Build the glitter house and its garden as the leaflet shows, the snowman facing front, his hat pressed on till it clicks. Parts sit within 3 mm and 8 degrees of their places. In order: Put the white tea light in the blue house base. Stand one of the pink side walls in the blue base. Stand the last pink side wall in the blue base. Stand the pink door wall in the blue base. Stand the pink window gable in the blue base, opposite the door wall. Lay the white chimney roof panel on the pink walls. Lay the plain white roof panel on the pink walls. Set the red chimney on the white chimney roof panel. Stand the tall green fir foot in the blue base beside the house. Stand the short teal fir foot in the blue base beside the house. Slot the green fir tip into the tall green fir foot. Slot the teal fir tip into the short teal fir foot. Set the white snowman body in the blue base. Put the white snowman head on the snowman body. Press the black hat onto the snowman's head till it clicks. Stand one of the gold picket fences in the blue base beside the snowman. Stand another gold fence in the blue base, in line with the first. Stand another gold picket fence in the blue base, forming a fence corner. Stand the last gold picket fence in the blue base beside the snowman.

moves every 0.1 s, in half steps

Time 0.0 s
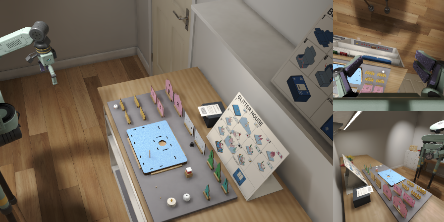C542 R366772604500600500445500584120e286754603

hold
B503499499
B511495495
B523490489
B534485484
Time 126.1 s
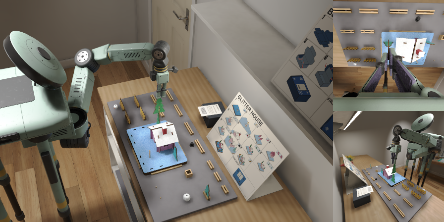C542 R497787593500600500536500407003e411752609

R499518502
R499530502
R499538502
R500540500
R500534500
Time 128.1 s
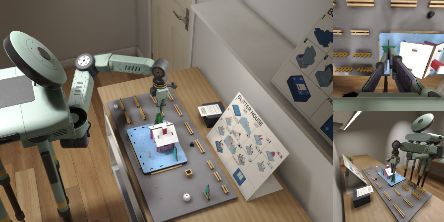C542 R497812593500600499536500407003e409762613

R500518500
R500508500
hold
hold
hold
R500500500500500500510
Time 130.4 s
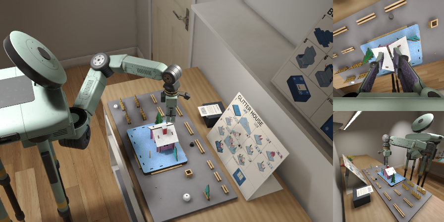C542 R510801566500600500497500400024e431757607

R547502411500538500500
R546502413499538497500
R544502412499538497500
R544500412500538500500
R545500412500538500500
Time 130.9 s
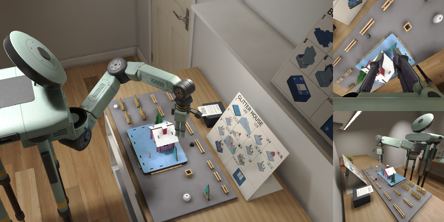C542 R523802543499600500462500408024e452757596

R545502410498538499500
R544502414499538497500
R544502412499538497500
R547502411501538498500
R546502413500538500500
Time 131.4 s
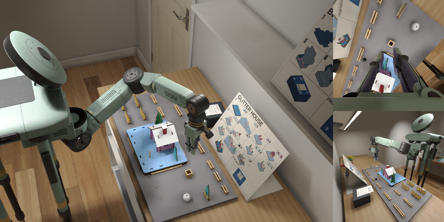C542 R535802519500600500432500427024e471759579

R545502412498538499500
R544504412499538497500
R544512414501538498500
R542524418501536498500
R535552432498530499500
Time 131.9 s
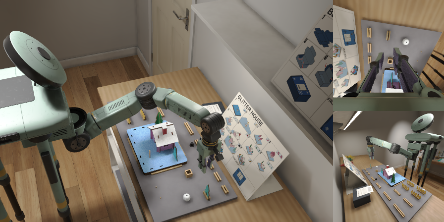C542 R547805495499600501410499456024e485763557

R526574454499520497500
R515570478499510497500
R505552491
R500526500
R499508502
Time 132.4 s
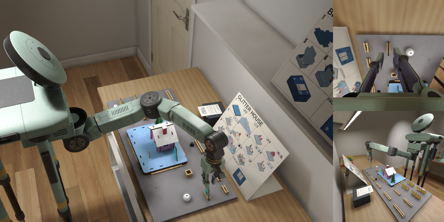C542 R550820488500600500407500464024e489770553

hold
hold
hold
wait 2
R500512500
R500524500
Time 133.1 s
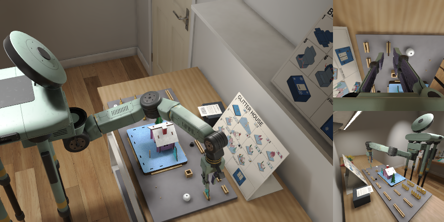C542 R550821488500600500407500464024e489771554

R500526500
R500522500500500500476
R500514500
hold
hold
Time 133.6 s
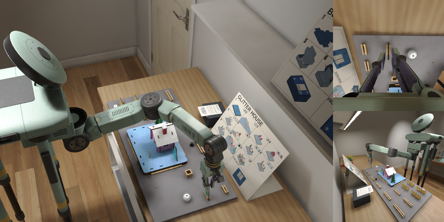C542 R550825488500600500407500464013e489773554

hold
hold
hold
hold
R500484500
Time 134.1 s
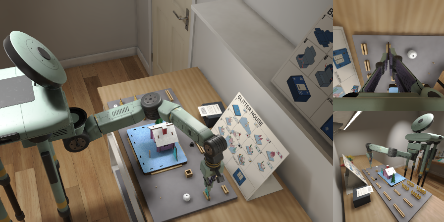C542 R550825488500600500407500464003e489773555

R500466500
R500442500
R500430500
R500438500
R500452500
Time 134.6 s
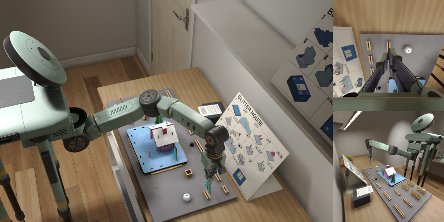C542 R550813489500600500407500464003e488767552

R498474499
R499492497
R500500500
hold
hold
hold
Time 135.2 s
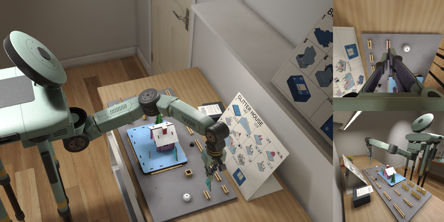C542 R550808488500600500407500464003e488765551

R498490506500496500500
R493480512500490500500
R484482526500478500500
R477490536500470500500
R475494544499464502500
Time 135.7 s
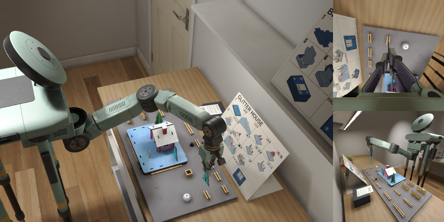C542 R547805494501600500413501451003e485762557

R473492543499462502500
R473492543500462500500
R473492541500464500500
R475494544499464502500e478496541
R473494543501464503500
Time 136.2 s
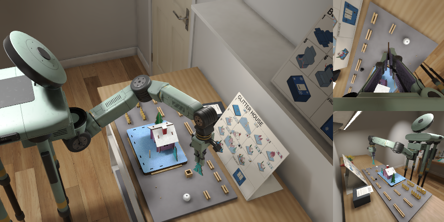C542 R540803505501600499435500424003e478760569

R473494543501464503500
R473492541500464500500
R475492544500464500500
R474492546500462500500
R472494545499462502500
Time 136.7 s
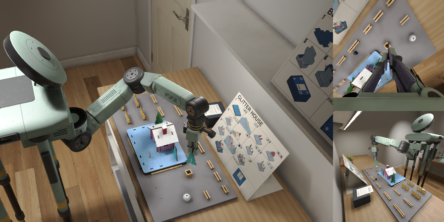C542 R533801517501600500465500406003e469756580

R473494541499464502500
R475494544501464503500
R475492544502462501500e468502533
R473492543500464500500e474516535
R473494543500464500500e470510533
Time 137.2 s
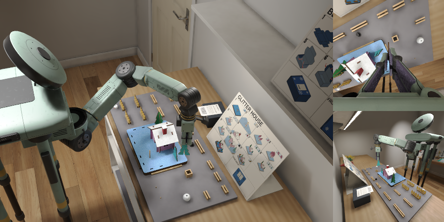C542 R525799529501600500499500400003e460756589

R475494544499464502500
R473494543499464502500
R473492541500464500500
R477496538502468501500
R486508527502478501500
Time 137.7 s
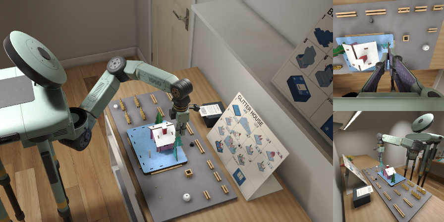C542 R519797539501600500529499404003e449754596

R492522514499488502500
R498518506
R499508502
hold
hold
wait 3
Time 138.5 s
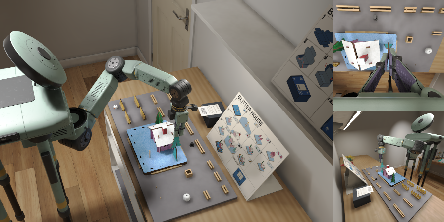C542 R517800542500600500536500407003e448755598

R498508499
R497516501
R497524501
R500526500
R500526500
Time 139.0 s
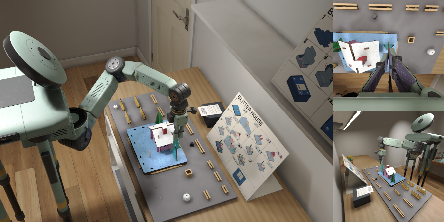C542 R517806542500600500536500407003e448756599

R500524500
R500518500
R500514500
R500510500
R500508500
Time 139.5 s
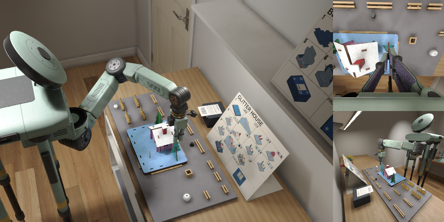C542 R517810542500600500536500407003e448758600

R500508500
R500510500
R500510500
R500510500
R500518500
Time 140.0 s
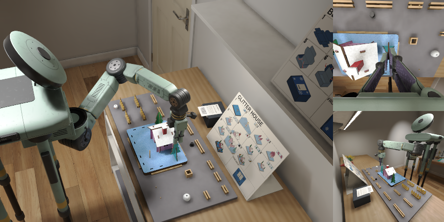C542 R517812542500600500536500407003e448759600

R500526500
R500528500
R500528500
R500522500
R500516500
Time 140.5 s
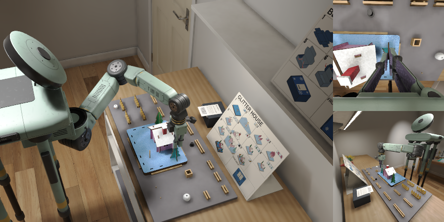C542 R517819542500600500536500407003e449762601

R500508500
hold
hold
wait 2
R500500500500500500510
hold
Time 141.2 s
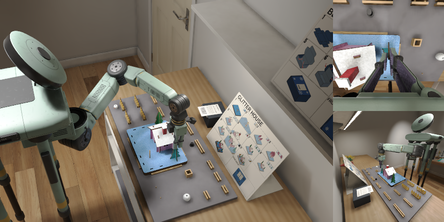C542 R517820542500600500536500407009e449763601

hold
hold
hold
hold
R500484500
R501468496
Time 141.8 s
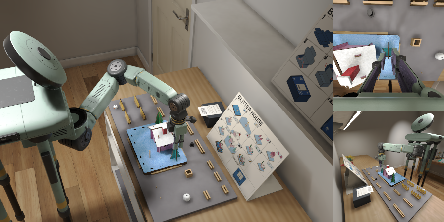C542 R517818542500600499536500407016e448762601

R505464476
R509474450502500501536
R514494424e556510466
R517518412500500500500e569536465
R519530407e568528456
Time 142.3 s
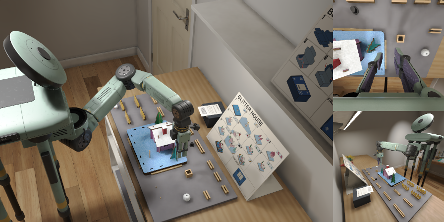C542 R520815527500600500536500407030e459763594

R518530404e563512447
R515526405
R517526406
R519528407
R517530406499502497500
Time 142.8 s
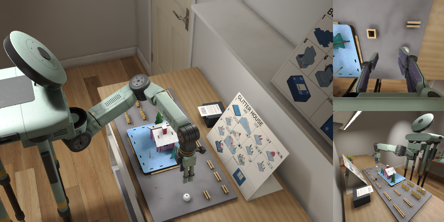C542 R525824499499600500536501407052e476765577

R516536414
R513540428
R508540456
R503536482
R501522498
